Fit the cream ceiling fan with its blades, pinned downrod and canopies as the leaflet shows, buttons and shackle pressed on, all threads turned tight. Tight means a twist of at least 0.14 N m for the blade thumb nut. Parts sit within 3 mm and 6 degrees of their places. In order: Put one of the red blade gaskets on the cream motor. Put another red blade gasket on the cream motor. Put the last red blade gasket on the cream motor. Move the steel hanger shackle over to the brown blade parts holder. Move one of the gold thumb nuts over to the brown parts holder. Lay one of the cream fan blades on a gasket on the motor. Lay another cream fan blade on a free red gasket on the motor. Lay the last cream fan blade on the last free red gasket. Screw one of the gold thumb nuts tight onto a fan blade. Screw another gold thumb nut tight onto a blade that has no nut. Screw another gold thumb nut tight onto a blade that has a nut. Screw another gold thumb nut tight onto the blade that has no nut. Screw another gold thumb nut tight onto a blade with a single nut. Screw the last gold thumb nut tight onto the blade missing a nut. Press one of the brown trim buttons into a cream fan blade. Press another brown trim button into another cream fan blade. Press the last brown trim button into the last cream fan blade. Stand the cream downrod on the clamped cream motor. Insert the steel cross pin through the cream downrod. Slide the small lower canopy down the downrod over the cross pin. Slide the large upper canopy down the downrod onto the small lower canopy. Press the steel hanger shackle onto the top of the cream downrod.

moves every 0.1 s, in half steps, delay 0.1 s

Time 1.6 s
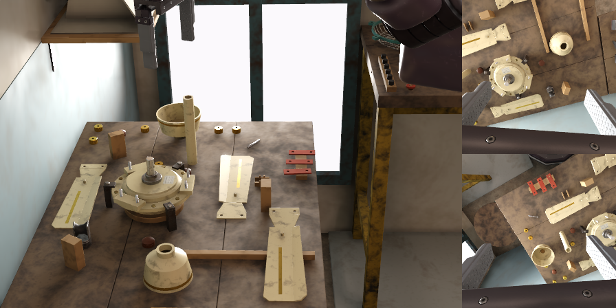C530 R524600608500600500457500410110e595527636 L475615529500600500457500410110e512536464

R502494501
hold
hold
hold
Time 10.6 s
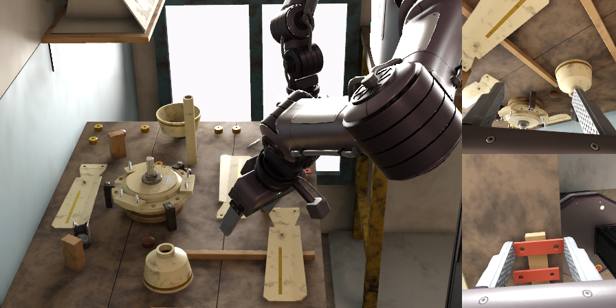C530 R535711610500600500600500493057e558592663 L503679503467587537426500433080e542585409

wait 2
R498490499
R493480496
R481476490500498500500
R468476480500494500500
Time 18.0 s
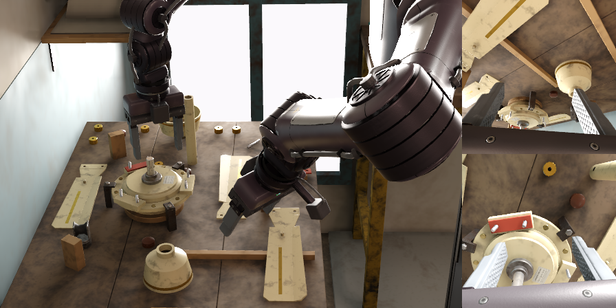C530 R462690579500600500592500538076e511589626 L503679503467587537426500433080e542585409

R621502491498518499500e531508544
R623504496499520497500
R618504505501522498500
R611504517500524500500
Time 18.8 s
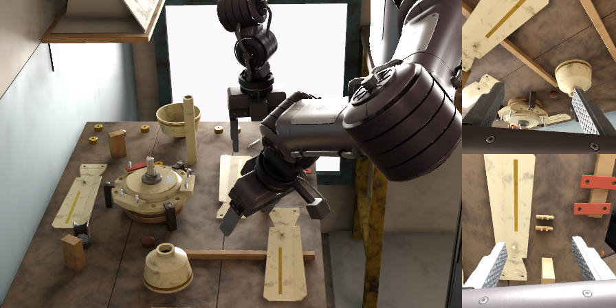C530 R512692584499600500600501506076e531593649 L503679503467587537426500433080e542585409

R578524524
R556530514
R530528507
R512522504
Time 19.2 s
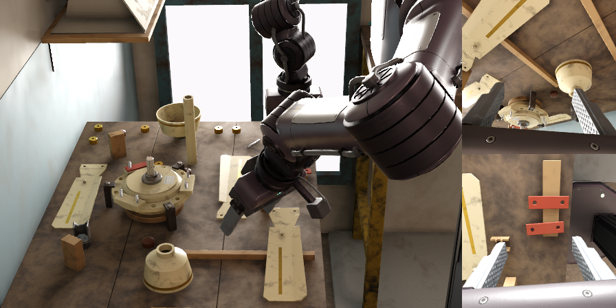C530 R529696589500600500600500502076e541595655 L503679503467587537426500433080e542585409

R504512500
R503504499
hold
hold
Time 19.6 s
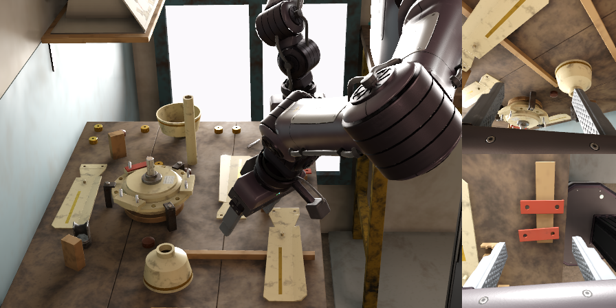C530 R531701590500600500600500502076e541596655 L503679503467587537426500433080e542585409

hold
hold
R500498500
R499498497
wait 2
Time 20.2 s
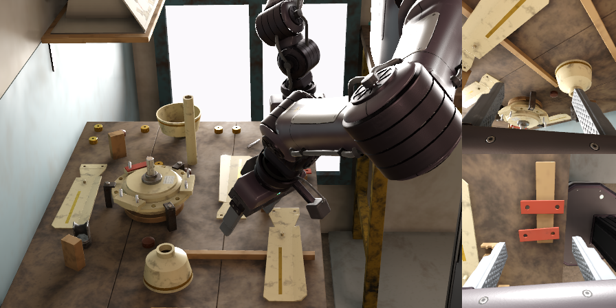C530 R531700590500600500600500502076e541596655 L503679503467587537426500433080e542585409

hold
R502514501
R504528502
R504532500
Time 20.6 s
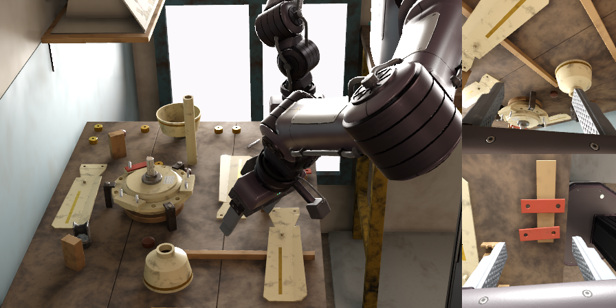C530 R531702590500600500600500502076e541597655 L503679503467587537426500433080e542585409

R503530499
R503530499
R500526500
R502514501
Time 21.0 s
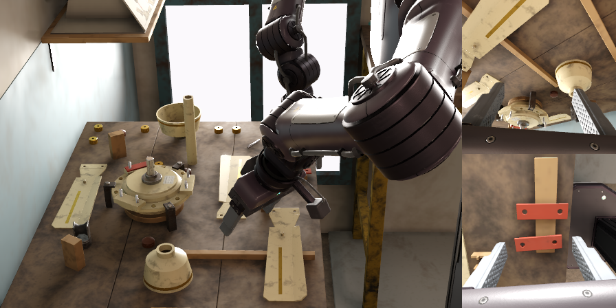C530 R531709590500600500600500502076e540600654 L503679503467587537426500433080e542585409

hold
hold
R503498499499500502470
hold
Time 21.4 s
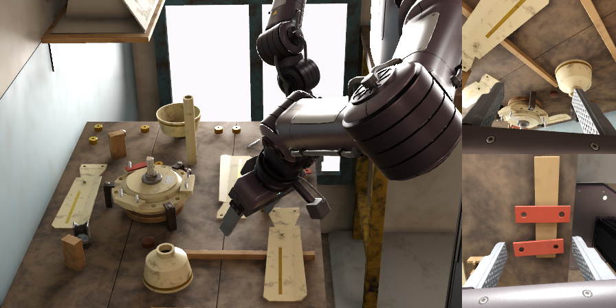C530 R531711590500600500600500502076e540601653 L503679503467587537426500433080e542585409

hold
hold
hold
hold
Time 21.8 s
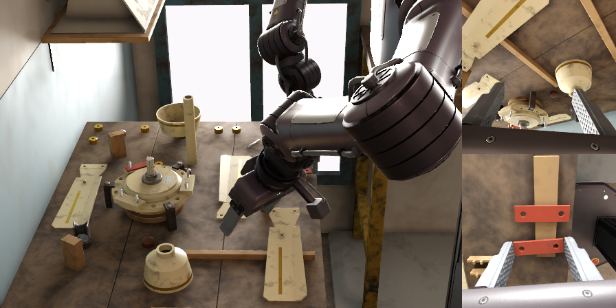C530 R531711590500600500600500502057e540601654 L503679503467587537426500433080e542585409

hold
hold
R498490499500498500500e488490496
R490480497500494500500e487488495
R474470488500480500500
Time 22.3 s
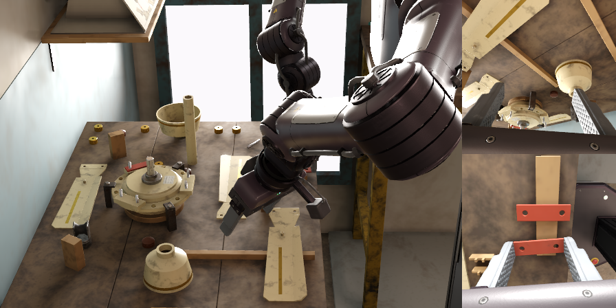C530 R531710590500600500600500503057e540600653 L503679503467587537426500433080e542585409

R457464479500466500500
R433464468503448499500
R413466460502432501500
R402466454500424500500e430474444
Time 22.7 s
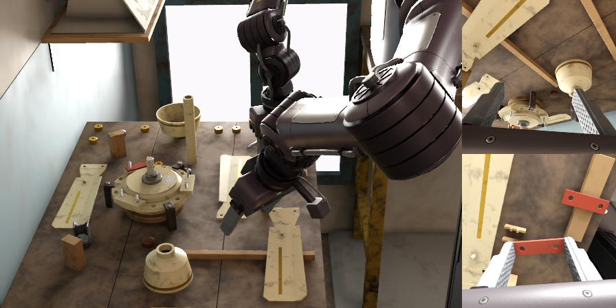C530 R518702584500600500594500535057e532597649 L503679503467587537426500433080e542585409

R398468454500420500500e431468438
R396468453500420500500
R399468452499422502500
R404470455499424502500
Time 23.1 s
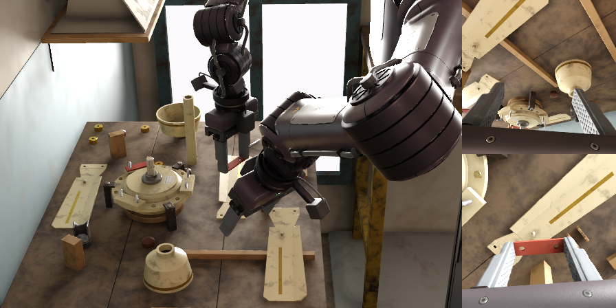C530 R495695573500600500557500582057e518591636 L503679503467587537426500433080e542585409

R414474462500430500500
R432486470500446500500
R452498479499462502500
R476508489499478502500
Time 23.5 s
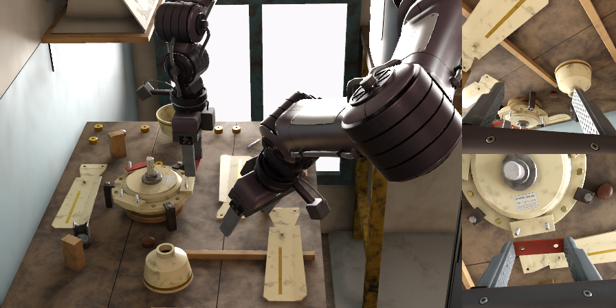C530 R477691565500600500513500599057e509586623 L503679503467587537426500433080e542585409

R492510498499490502500
R499506502
R501502503
hold
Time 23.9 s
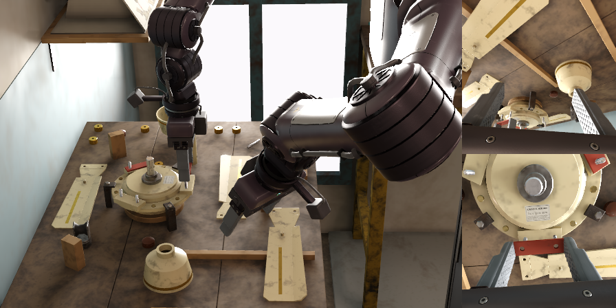C530 R474692564500600500505500600057e508587620 L503679503467587537426500433080e542585409

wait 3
R504498502
hold
R503498504
hold
hold
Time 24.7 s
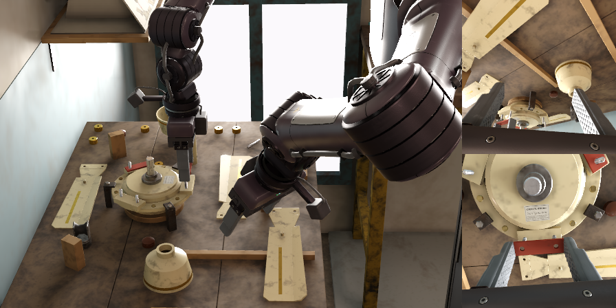C530 R475693564500600500505500600057e508587620 L503679503467587537426500433080e542585409

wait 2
R504500502
R504502502
R504504502
R501506503
R501508503
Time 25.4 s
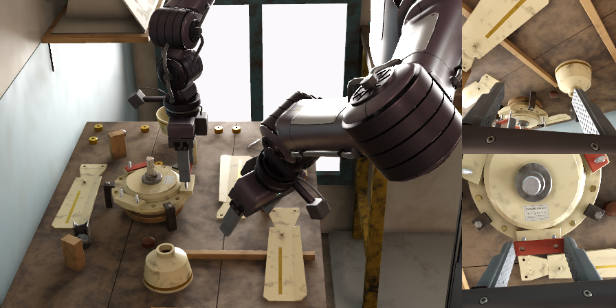C530 R475693564500600500505500600057e508587620 L503679503467587537426500433080e542585409

R502510501
R502510501
R504508502
R504512502
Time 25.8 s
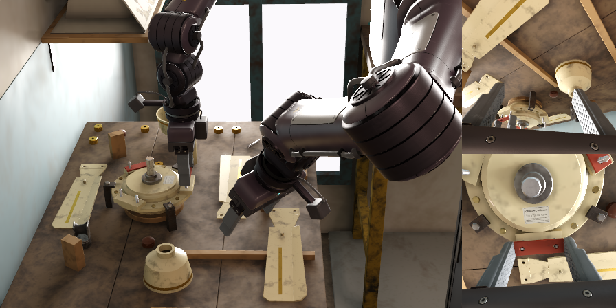C530 R475695564500600500505500600057e508588619 L503679503467587537426500433080e542585409

R504516502
R503518504
R504518502
R504518502
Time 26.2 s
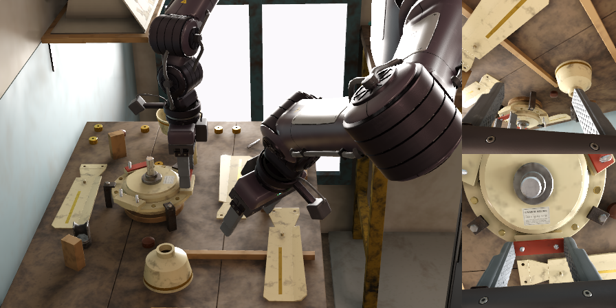C530 R475697564500600500505500600057e507589618 L503679503467587537426500433080e542585409

R504518502
R504516502
R504516502e498504495
R504518502
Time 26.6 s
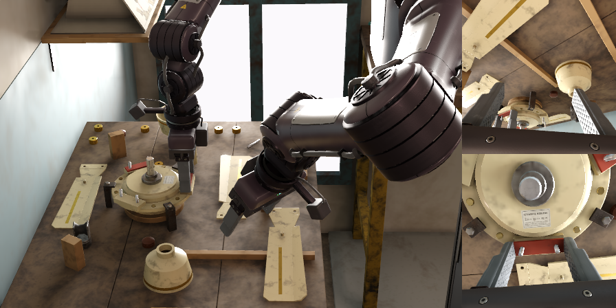C530 R475699564500600500505500600057e507590618 L503679503467587537426500433080e542585409

R504518502
hold
hold
R504514502
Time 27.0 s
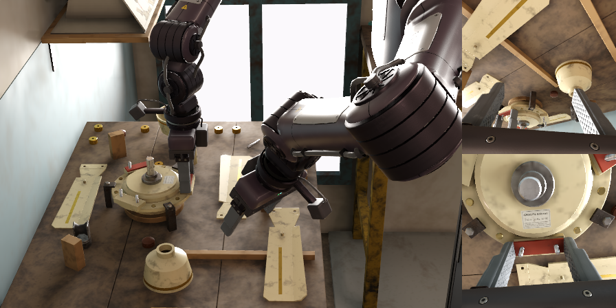C530 R475699564500600500505500600057e507590617 L503679503467587537426500433080e542585409

R504510502
R504504502
R504502502500500500510
R504500502
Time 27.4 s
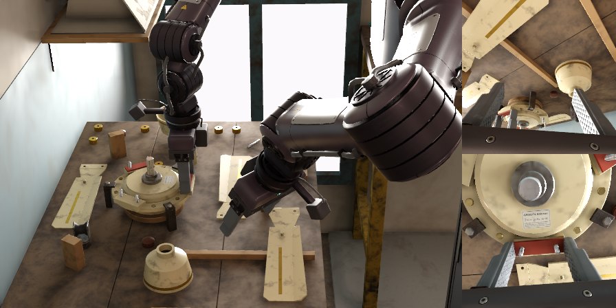C530 R475699564500600500505500600057e507590618 L503679503467587537426500433080e542586409

hold
hold
hold
hold
R501486503
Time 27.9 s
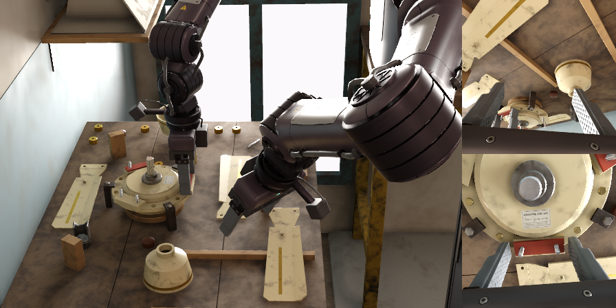C530 R475699564500600500505500600067e507590618 L503679503467587537426500433080e542585409

R504474505500498500500
R515468510500490500500
R532466517500478500509
R553474533500462500500
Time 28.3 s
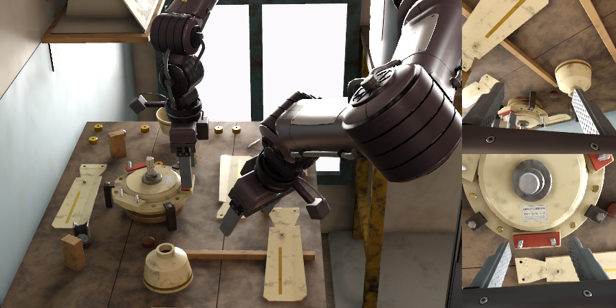C530 R476695565500600500502500600067e508587620 L503679503467587537426500433080e542585409

R574488544500446500500
R587500554500434500500
R594508558498428499500
R597510560498426499500e546498566
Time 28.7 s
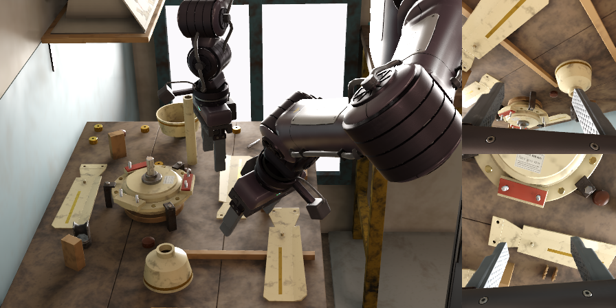C530 R490692574499600500463500593076e514582632 L503679503467587537426500433080e542585409

R597510560500426500500e560514569 Le496502503
R598510558500426500500e575528572
R597510557500428500500e588532573
R593512555501430498500e592530566
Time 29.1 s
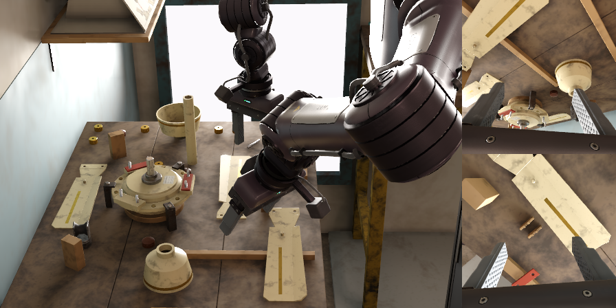C530 R512694587500600500419500558076e527584648 L503679503467587538426500433080e542586409

R582512551501436498500e590522551
R565518540500450500500e573514533
R545520527500466500500e550510520
R525518513500480500500e528510511
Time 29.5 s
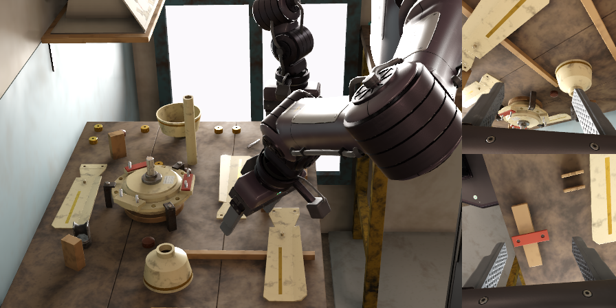C530 R530697598500600500401500516076e547589660 L503679503467587537426500433080e542586409

R511516506500490500500e512512502
R504510502
hold
hold
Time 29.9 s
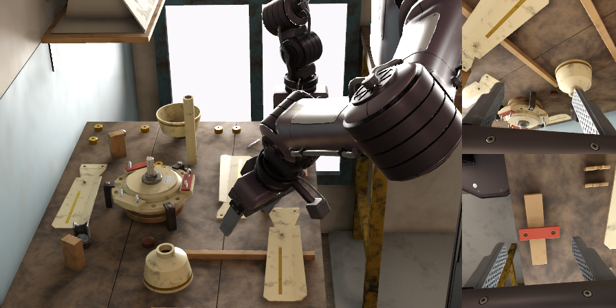C530 R533701600500600500400500506076e552591661 L503679503467587537426500433080e542586409

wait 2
R501498498
hold
R501500498
R501500498
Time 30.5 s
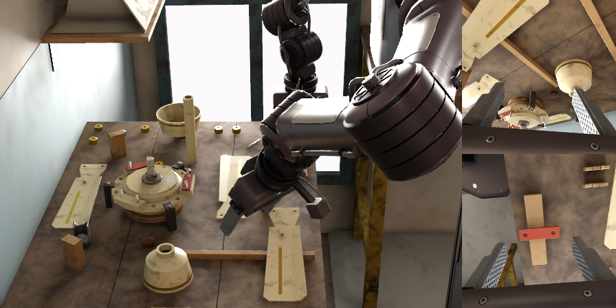C530 R533701600500600500400500506076e551591661 L503679503467587537426500433080e542586409

hold
hold
R502512501
R502526501
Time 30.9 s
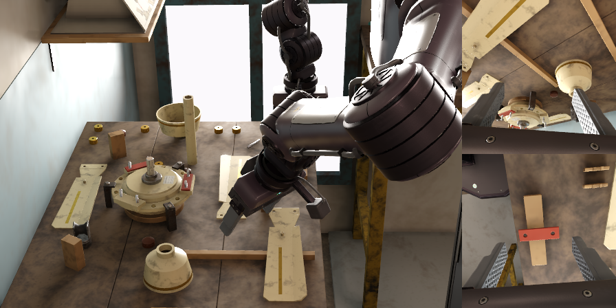C530 R533701600500600500400500506076e551591661 L503679503467587537426500433080e542586409

R503532499
R503530499
R503528499
R502524501
